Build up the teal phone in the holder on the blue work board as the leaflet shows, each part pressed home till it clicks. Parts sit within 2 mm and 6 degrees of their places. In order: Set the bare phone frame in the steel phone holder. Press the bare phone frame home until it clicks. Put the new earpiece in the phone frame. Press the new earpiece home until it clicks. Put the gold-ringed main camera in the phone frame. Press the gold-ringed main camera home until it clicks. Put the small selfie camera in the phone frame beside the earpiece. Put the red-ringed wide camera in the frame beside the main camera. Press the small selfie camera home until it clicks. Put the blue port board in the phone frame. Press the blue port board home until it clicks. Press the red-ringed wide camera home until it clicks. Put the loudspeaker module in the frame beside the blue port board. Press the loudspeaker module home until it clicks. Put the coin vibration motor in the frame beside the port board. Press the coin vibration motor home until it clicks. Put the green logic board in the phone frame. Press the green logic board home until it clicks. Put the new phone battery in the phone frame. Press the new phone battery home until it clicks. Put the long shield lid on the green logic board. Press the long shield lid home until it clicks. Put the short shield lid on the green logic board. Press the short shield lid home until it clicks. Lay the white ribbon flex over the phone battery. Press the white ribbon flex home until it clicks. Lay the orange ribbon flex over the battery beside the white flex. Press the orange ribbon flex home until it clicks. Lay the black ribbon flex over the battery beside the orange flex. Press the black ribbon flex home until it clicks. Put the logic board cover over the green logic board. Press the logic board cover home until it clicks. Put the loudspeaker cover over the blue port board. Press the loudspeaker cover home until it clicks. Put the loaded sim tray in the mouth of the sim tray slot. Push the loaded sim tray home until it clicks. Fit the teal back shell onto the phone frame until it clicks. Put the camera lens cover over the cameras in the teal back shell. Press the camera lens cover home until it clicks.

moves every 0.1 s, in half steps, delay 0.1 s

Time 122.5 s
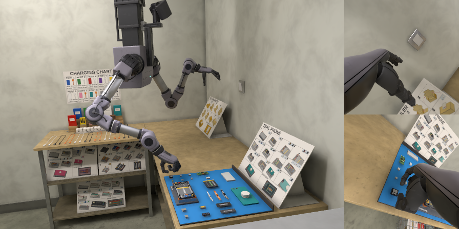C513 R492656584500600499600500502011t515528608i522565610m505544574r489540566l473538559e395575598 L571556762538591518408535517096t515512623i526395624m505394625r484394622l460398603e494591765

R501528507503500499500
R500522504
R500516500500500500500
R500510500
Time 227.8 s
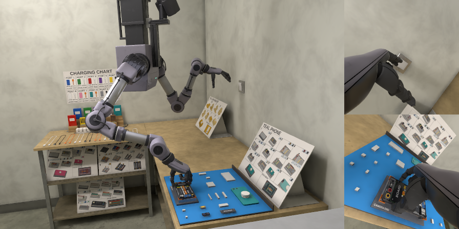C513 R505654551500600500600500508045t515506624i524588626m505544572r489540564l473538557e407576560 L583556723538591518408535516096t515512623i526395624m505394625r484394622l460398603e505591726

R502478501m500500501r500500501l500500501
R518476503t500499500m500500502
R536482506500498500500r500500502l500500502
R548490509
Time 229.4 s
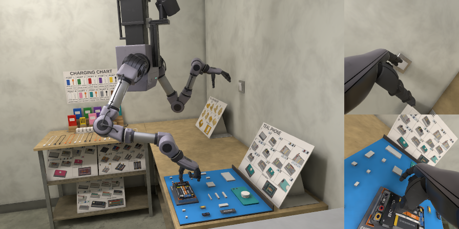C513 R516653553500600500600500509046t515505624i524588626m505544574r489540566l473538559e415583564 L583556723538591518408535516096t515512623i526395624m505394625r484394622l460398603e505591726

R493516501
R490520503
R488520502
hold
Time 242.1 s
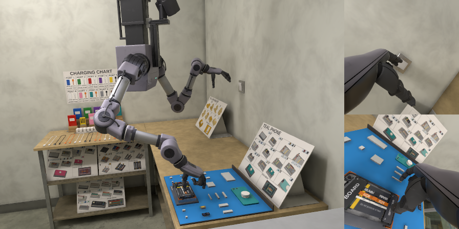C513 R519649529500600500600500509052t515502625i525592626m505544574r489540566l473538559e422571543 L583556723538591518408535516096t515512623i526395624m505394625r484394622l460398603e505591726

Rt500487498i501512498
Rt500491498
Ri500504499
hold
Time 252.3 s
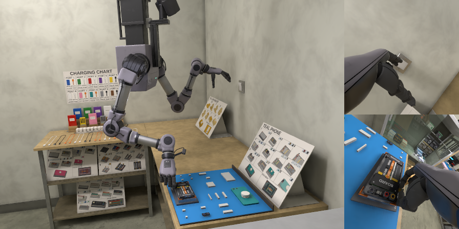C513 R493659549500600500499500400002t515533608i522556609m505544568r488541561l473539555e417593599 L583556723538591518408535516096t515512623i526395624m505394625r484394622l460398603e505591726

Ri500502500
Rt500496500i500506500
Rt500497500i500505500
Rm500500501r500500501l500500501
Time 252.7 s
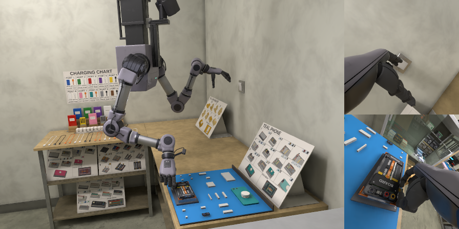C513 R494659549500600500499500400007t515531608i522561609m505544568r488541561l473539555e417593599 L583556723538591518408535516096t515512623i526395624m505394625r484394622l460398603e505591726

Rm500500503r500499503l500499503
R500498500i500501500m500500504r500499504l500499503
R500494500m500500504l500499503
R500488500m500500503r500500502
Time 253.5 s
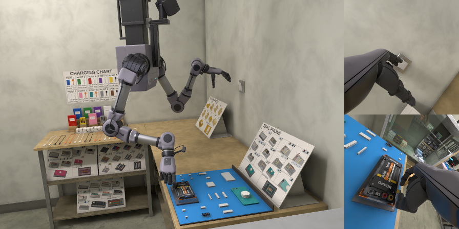C513 R494655550500600500501500400012t515528608i523565609m505544574r489540566l473537559e416593599 L583556723538591518408535516096t515512623i526395624m505394625r484394622l460398603e505591726

R506482500500472500500t500489500i501511500
R506488500500466500500t500489504i501511504
R506492500500462500500t500490508i501510509
R508494501501464498500t500489513i501510512
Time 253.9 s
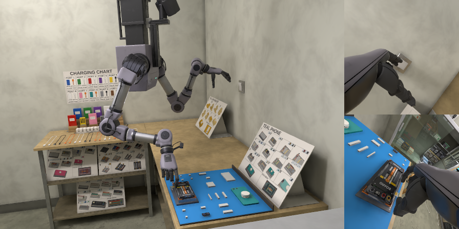C513 R495651550500600500523500403032t515514611i524579612m505544574r489540566l473537559e411590596 L583556723538591518408535516096t515512623i526395624m505394625r484394622l460398603e505591726

R508494501503464499500t500491512i500509511
R506494500500464500500t500489507i501510506
R506496500500464500500t500489503i501509503
R506496500500462500500t500490501i501510501
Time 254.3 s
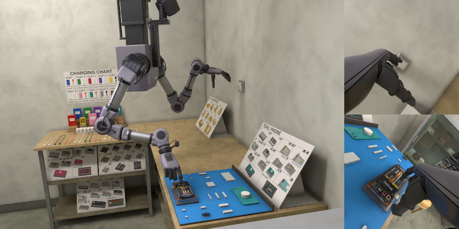C513 R497650550499600500548500412053t515500624i525593625m505544574r489540566l473537559e406587591 L583556723538591518408535516096t515512623i526395624m505394625r484394622l460398603e505591726

R507496499501464498500t501491499i501509499
R506496500501464498500t501493498i501506499
R506498500500464500500
R506498500500464500500
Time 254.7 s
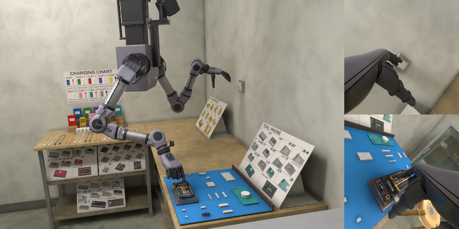C513 R498649550500600500570500429069t515489623i526603625m505544574r489540566l473537559e402583583 L583556723538591518408535516096t515512623i526395624m505394625r484394622l460398603e505591726

R508498501501464498500
R506498500502464501500
R506498500502464501500
R509498499500464500500
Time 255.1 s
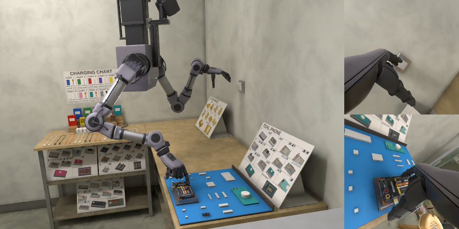C513 R500649550499600500587500450072t515488623i526605625m505544574r489540566l473537559e401578574 L583556723538591518408535516096t515512623i526395624m505394625r484394622l460398603e505591726

R506498500500464500500
R506500500500464500500
R506500500501464498500
R506500500503464499500
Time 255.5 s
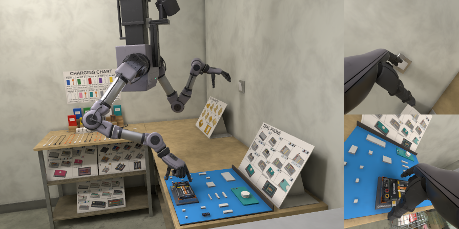C513 R501649550500600499597500475072t515488623i526605625m505544574r489540566l473537559e401574565 L583556723538591518408535516096t515512623i526395624m505394625r484394622l460398603e505591726

R506500500502464501500
R509500499500466500500
R511502500500470500500
R506502500500478500500
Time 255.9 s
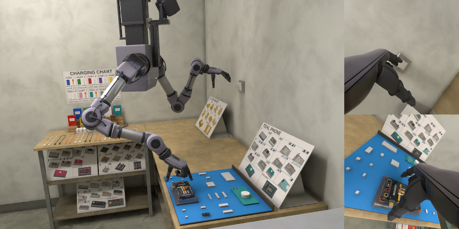C513 R503649550500600500600500501072t516488623i526605625m505544574r489540566l473537559e404571556 L583556723538591518408535516096t515512623i526395624m505394625r484394622l460398603e505591726

hold
R500500500
hold
hold
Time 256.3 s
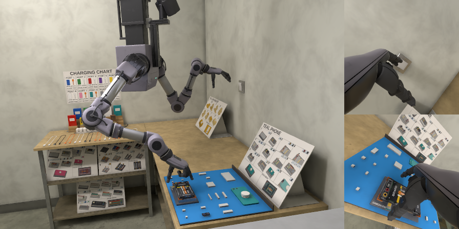C513 R504649550500600500600500508072t516488623i526605625m505544574r489540566l473537559e405570555 L583556723538591518408535516096t515512623i526395624m505394625r484394622l460398603e505591726

hold
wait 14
R500502500
R499514502500498500500
R501528503
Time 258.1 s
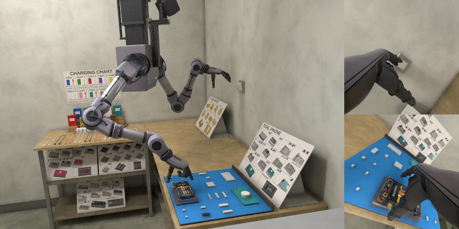C513 R504650550500600500600500508072t516488623i526605625m505544574r489540566l473537559e405571556 L583556723538591518408535516096t515512623i526395624m505394625r484394622l460398603e505591726

R502530501
R500526500
R499520497
R500512500
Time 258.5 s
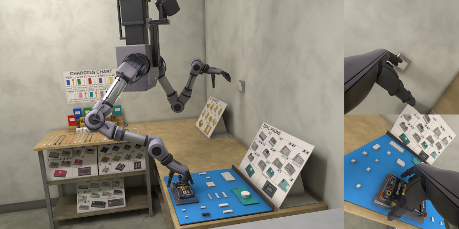C513 R504656550500600500600500509072t516488623i526605625m505544574r489540566l473537559e406575560 L583556723538591518408535516096t515512623i526395624m505394625r484394622l460398603e505591726

hold
hold
Rt500507501i500495501
Rt499510501i499492501
Rt499509501i499493501
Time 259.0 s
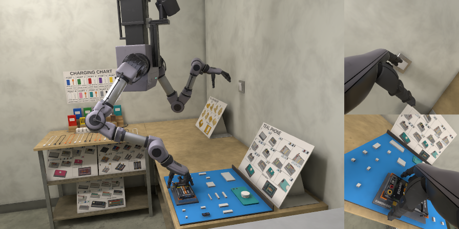C513 R504657550500600500600500509066t516492624i526601625m505544574r489540566l473537559e407576560 L583556723538591518408535516096t515512623i526395624m505394625r484394622l460398603e505591726

Rt500507500i500495500
Rt500507500i499495500
Rt500507500i500501500
Rt500507500i500501500
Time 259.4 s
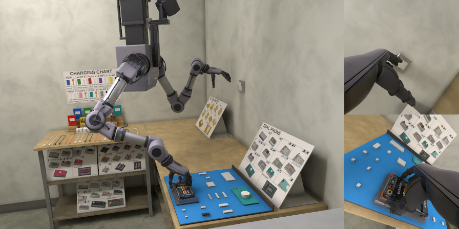C513 R504657550500600500600500509052t515502624i525595626m505544574r489540566l473537559e407576560 L583556723538591518408535516096t515512623i526395624m505394625r484394622l460398603e505591726

Rt500507500i500501500
Rt500506500
Ri500495501
R502500501t501517499i499481501m500500498r500500498l500500499
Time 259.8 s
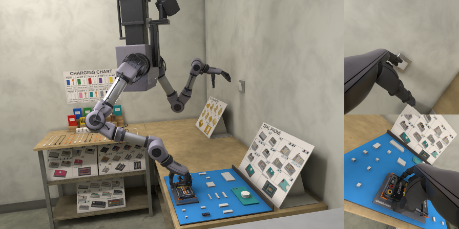C513 R504657550500600500600500509048t515508624i525597626m505544574r489540566l473537559e407576560 L583556723538591518408535516096t515512623i526395624m505394625r484394622l460398603e505591726

Rt502532495i497466499m500500497r500500497l500500497
Rt503544489i496456494m500500497r500500497
Rt504544489m500500497r500500497l500500497
Rt505544489i496456493m500500497r500500497l500500498
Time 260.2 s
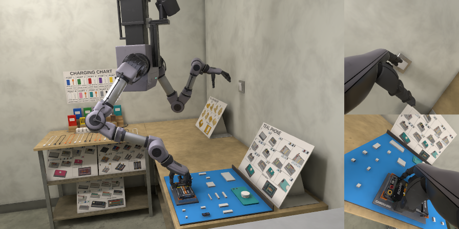C513 R504657551500600500600500508044t513510624i525593626m505544570r489540562l473537556e407576561 L583556723538591518408535516096t515512623i526395624m505394625r484394622l460398603e505591726

R503500499m500500497l500500498
R504500500m500500497r500501497l500501498
R504500500t506544488m500500497l500501498
R506500500
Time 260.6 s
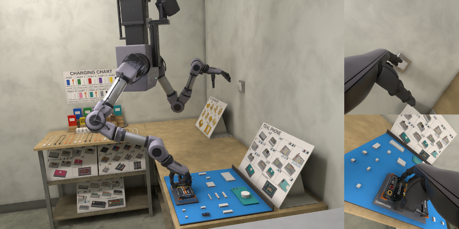C513 R504657551500600500600500508044t513510624i525593626m505544566r488541558l473538553e407576561 L583556723538591518408535516096t515512623i526395624m505394625r484394622l460398603e505591726

R508500501m500500497r500501498l500501498
R508500501
R510500502
Rm500501499r500501499l500501499
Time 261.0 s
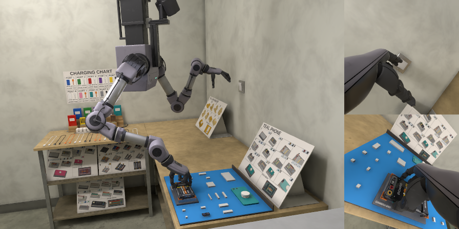C513 R504657551500600500600500508044t513509624i525592626m505544563r488542557l472539551e407577561 L583556723538591518408535516096t515512623i526395624m505394625r484394622l460398603e505591726

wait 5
Rt505535493i497468497
Rt501512500i499489501
Rt499500500i500501500
Rt500501500
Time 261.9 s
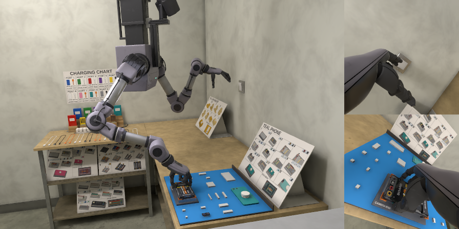C513 R505657551500600500600500508048t513505624i524591626m505545563r488543556l472540551e408577561 L583556723538591518408535516096t515512623i526395624m505394625r484394622l460398603e505591726

Rt500502500i500502500
R504500500t500502500i500502500
Rt500501500i500503500
Rt501497500i501507500m500499503r500499503l500499502
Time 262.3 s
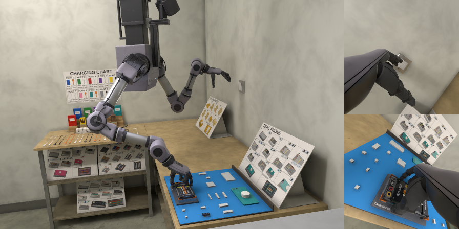C513 R505657551500600500600500508052t513502624i525594626m505545563r488543556l472540551e408577561 L583556723538591518408535516096t515512623i526395624m505394625r484394622l460398603e505591726

R502498501t501495500m500499507r500499505l501498505
R500490500t501494500m500498507r500499505l501498506
R500480500t501497500i500499499m500500506r500499505l500499505
R500474496t501500501i500498500m500500505r500499504l500500504
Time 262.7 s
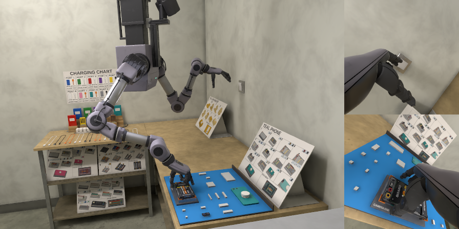C513 R505655551500600500600500508060t515496624i525599626m505543571r488542562l473538557e407576560 L583556723538591518408535516096t515512623i526395624m505394625r484394622l460398603e505591726

R500474494t501502500i500498499r500499504
R501480492t500502500i500498500
R502488494i500498500
R501494498i500498500
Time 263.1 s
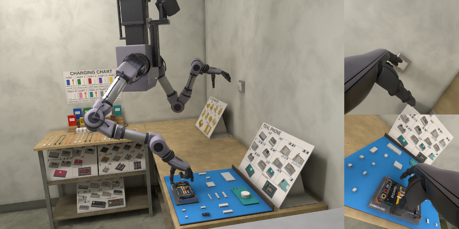C513 R506650549500600500600500509057t515498624i525596626m505543574r489541566l473538559e407572555 L583556723538591518408535516096t515512623i526395624m505394625r484394622l460398603e505591726

R500498500i500498500
hold
hold
R507494499t500503500i500499500
R515488495t500506500i500496500
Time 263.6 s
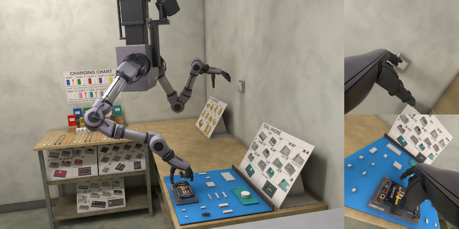C513 R506650549500600500600500509055t515498624i525594626m505543574r489541566l473538559e407572555 L583556723538591518408535516096t515512623i526395624m505394625r484394622l460398603e505591726

R530486490t500509500i499492500
R544488488t500510500i499490500
R558490485t500511500i499490500
R570492483500502500500t500505500i499490500
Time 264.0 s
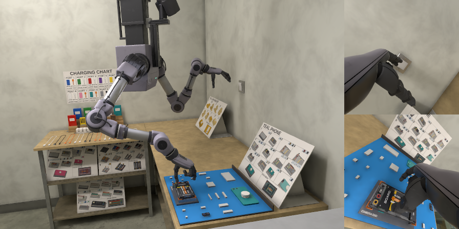C513 R513647547500600500600500509040t515509624i524585626m505543574r489541566l473538559e414575554 L583556723538591518408535516096t515512623i526395624m505394625r484394622l460398603e505591726

R583492477t500504500i500496500
R592494475i500496500
R599496473
R599498473t500499500i500499500
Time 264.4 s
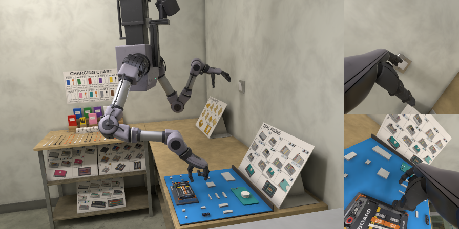C513 R531646542500600500600500508031t515514624i523578626m505543574r489541566l473538559e432586557 L583556723538591518408535516096t515512623i526395624m505394625r484394622l460398603e505591726

R599502473t500507500i499492499m500500499r500500499l500500499
R597502473t500501500i500500499m500500501r500499500l500500501
R599506473500502500500t500501500i500501500m500500501l500500501
R599508473r500500501
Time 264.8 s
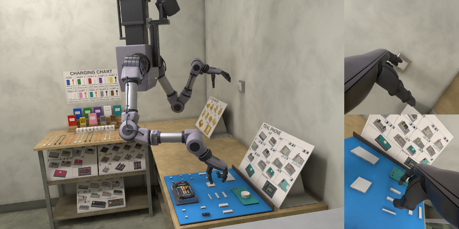C513 R552646536500600501600500508027t515517624i523574625m505543574r489540565l473538559e456590561 L583556723538591518408535516096t515512623i526395624m505394625r484394622l460398603e505591726

R594512476
R583514477
R566518481
R549518485
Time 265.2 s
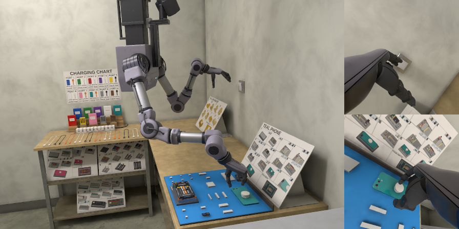C513 R571649531500600501600500507028t515516624i523576626m505543575r489540566l473538560e479587564 L583556723538591518408535516096t515512623i526395624m505394625r484394622l460398603e505591726

R527518492
R512514496
R505510498
R503506499
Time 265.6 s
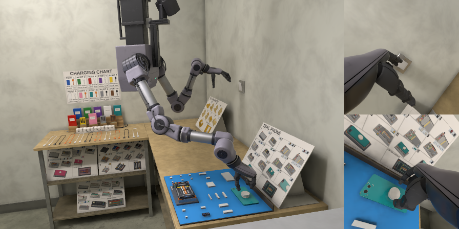C513 R577653529500600501600500507028t515516624i523576626m505543575r489540566l473538560e486584565 L583556723538591518408535516096t515512623i526395624m505394625r484394622l460398603e505591726

R501502498
hold
hold
R500500500
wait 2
R499512502
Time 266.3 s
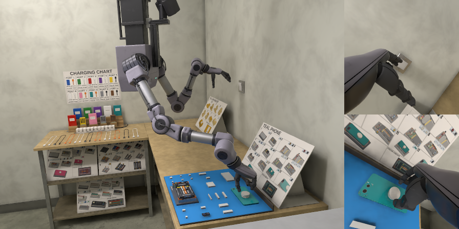C513 R577653529500600500600500507028t515516624i523576626m505543575r489540566l473538560e486584565 L583556723538591518408535516096t515512623i526395624m505394625r484394622l460398603e505591726

R498524506
R500528506
R498522504498500499500
R500514500
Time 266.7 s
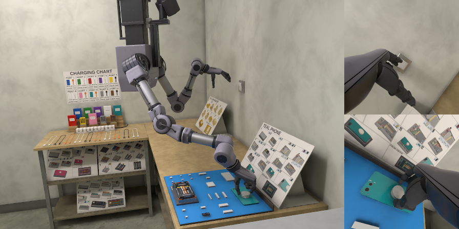C513 R577658530500600500600500507028t515516624i523576626m505543575r489540566l473538560e488584566 L583556723538591518408535516096t515512623i526395624m505394625r484394622l460398603e505591726

R498510499
hold
R500502500
Rt500502500i500498500
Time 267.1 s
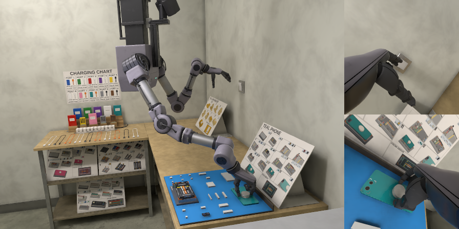C513 R577659530500600500600500507028t515516624i523576626m505543575r489540566l473538560e488584567 L583556723538591518408535516096t515512623i526395624m505394625r484394622l460398603e505591726

Rt500505500i500495500
Rt500505500i500495500
Rt500505500i500495500
Rt500504500i500495500
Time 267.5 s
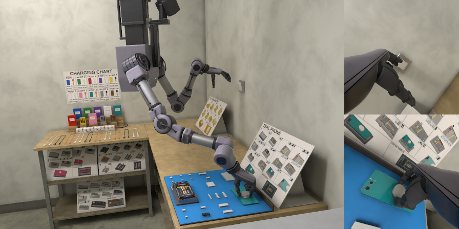C513 R577659530500600500600500507021t515521624i523571626m505543575r489540566l473538560e488584567 L583556723538591518408535516096t515512623i526395624m505394625r484394622l460398603e505591726

Rt500499500i500499500
Rt500504499i499495499m500500499r500500499l500500499
Rt501509498i500491497m500500497r500500497l500500497
R500498500t501512498i499489497
R500492500m500500497r500500497l500500497
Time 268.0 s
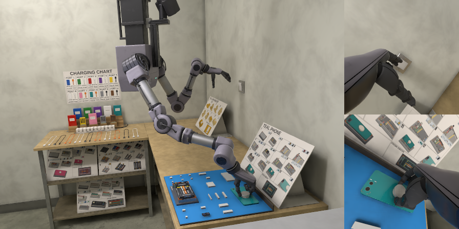C513 R577659530500600500600500507019t515522624i522568625m505543572r489540564l473538557e488584567 L583556723538591518408535516096t515512623i526395624m505394625r484394622l460398603e505591726

R496484498t501512498i499490498m500500497r500500497l500500498
R487476499t502511498m500500497r500500497l500500498
R475470503m500500497r500500497l500500498
R459468505
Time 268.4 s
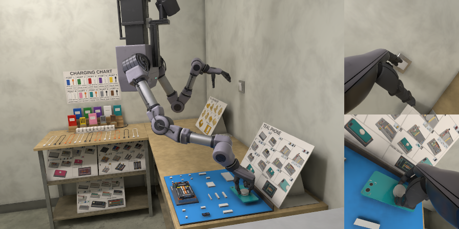C513 R574655530500600499600500507018t514523624i522569626m505543568r489540560l473538555e482586566 L583556723538591518408535516096t515512623i526395624m505394625r484394622l460398603e505591726

R443468507i499489497m500500497r500501497l500501498
R423470508502502501500
R411476512m500500497r500501498l500501498
R402482512
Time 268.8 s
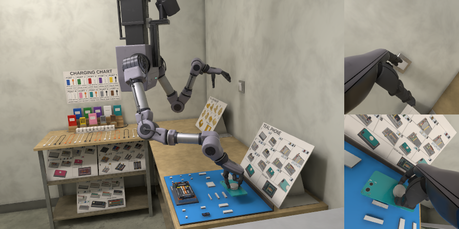C513 R559648532500600499600500506018t514523624i522569625m505543565r488541557l473539553e462590562 L583556723538591518408535516096t515512623i526395624m505394625r484394622l460398603e505591726

R396486512m500501498r500501499l500501498
R397490510
R399492511502502501500
R399496511
